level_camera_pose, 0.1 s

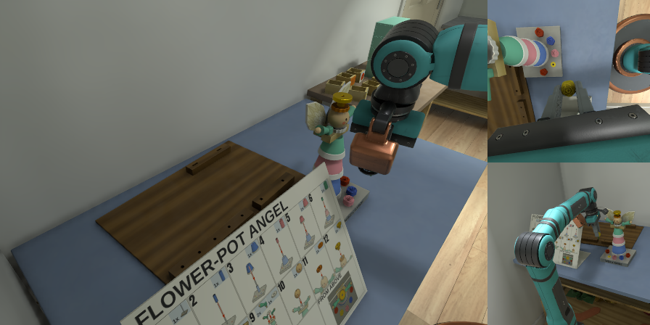R 267 364 515, 8 99 13, 85 0 -52, 24. Base. Camera 586, 0 58 81, 100 -1 0
R567591379508599513585500448024 B500500500

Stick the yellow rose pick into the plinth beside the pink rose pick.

R570603382508599514589500454018
